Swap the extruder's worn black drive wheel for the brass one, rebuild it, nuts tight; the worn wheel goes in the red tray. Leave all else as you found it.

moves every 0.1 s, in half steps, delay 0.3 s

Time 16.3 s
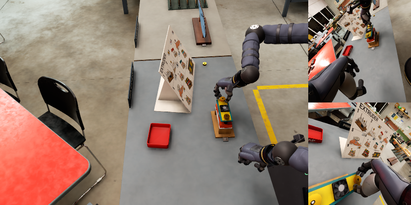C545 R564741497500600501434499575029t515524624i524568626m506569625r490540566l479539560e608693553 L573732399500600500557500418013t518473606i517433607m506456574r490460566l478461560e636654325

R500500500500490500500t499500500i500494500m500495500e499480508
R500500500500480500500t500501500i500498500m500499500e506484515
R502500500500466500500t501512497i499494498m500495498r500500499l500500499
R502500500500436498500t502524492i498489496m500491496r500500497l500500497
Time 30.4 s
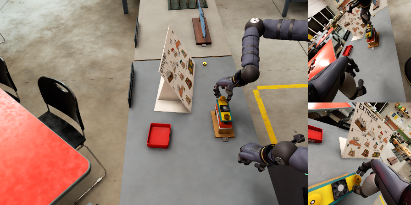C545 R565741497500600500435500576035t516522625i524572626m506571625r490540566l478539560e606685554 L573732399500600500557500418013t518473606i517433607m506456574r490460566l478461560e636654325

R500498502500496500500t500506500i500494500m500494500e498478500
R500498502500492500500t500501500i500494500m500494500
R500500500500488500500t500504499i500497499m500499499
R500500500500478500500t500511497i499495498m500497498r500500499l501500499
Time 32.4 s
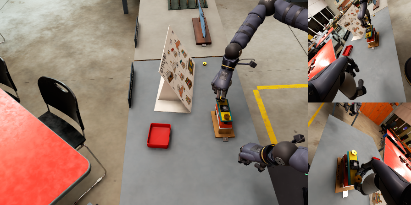C545 R564741497500600501450501413018t515530625i524562626m506564626r490541557l479540551e624669577 L573732399500600500557500418013t518473606i517433607m506456574r490460566l478461560e636654325

R498500500500402498500
R500500500500400498500
R500500500500400498500e441504424
R500500500500400500500e443488422
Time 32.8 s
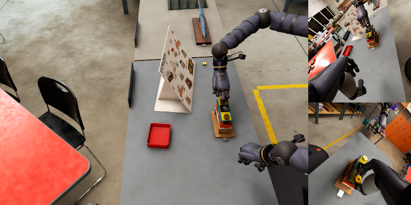C545 R564741497500600500510500401018t515530625i525562626m506564626r490542556l478541551e620683572 L573732399500600500557500418013t518473606i517433607m506456574r490460566l478461560e636654325

R500498500500400500500e447478420
R500498500502400500500
R500498498502400500500
R502500500502412498500e473488437
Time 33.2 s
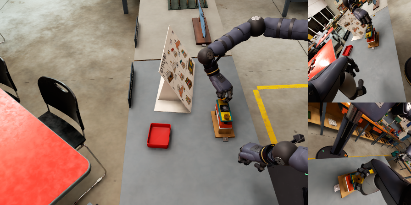C545 R564741497499600499575500434018t515530625i524562626m506564626r490542556l478541551e608684557 L573732399500600500557500418013t518473606i517433607m506456574r490460566l478461560e636654325

R502496500500450498500
R500492500500484500500
R502488502
R502484502
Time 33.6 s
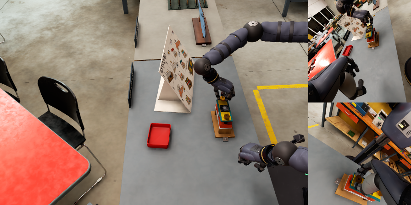C545 R564741497500600500600500496018t515530625i524562626m506564626r490542556l478541551e600681541 L573732399500600500557500418013t518473606i517433607m506456574r490460566l478461560e636654325

R500478500
R502472500500508500500
R509462509500530500500 L500500500
R520462518500554500500
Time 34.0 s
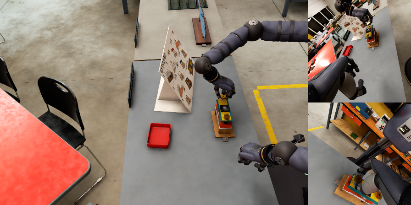C545 R565738497500600500600500498018t515530625i524562626m506564626r490542556l478541551e600680541 L573732399500600500557500418013t518473606i517433607m506456574r490460566l478461560e636654325

R529480527500578500500
R536500532500596500500
R538508534500602500500e581514614
R538508532498602500500e593506608
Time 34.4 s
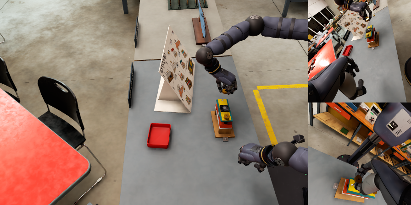C545 R567730499500600500595500469018t515530625i524562626m506564626r490542556l478541551e602677548 L573732398500600500557500418013t518473606i517433607m506456574r490460566l478461560e636654325

R538512532498602500500e604502601
R538518532500604500500e611500590
R538530532500604500500e611496576
R538544530498600500500
